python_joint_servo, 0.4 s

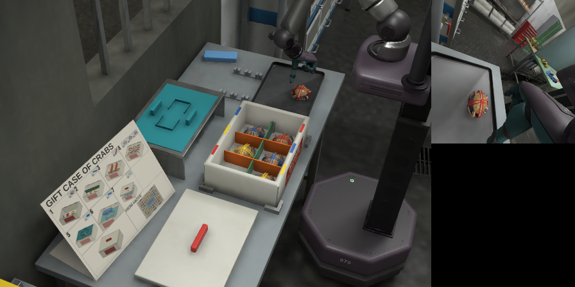R joints 10 50 31 114 134 -67 -5, 352 11 134, -9 6 -99, -54 -84 0, 66, tips 15 -9 124, 15 99 126, 6 44 74, -10 40 66, -21 39 59. Torso joints 824. Base. Camera -12 1779 1429, 28 -67 -69, -92 -39 0
arm.servo_j([0.177, 0.874, 0.539, 1.994, 2.344, -1.175, -0.089])
arm.gripper.move(0.066)
arm.move_thumb(0.015, -0.009, 0.124)
arm.move_index(0.015, 0.099, 0.126)
arm.move_middle(0.006, 0.044, 0.074)
arm.move_ring(-0.010, 0.040, 0.066)
arm.move_little(-0.021, 0.039, 0.059)
torso.move(0.824)
base.move(0.000, 0.000, 0.000)

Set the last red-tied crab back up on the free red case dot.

arm.servo_j([0.252, 0.995, 0.442, 1.935, 2.320, -1.094, -0.044])
arm.move_index(0.015, 0.102, 0.125)
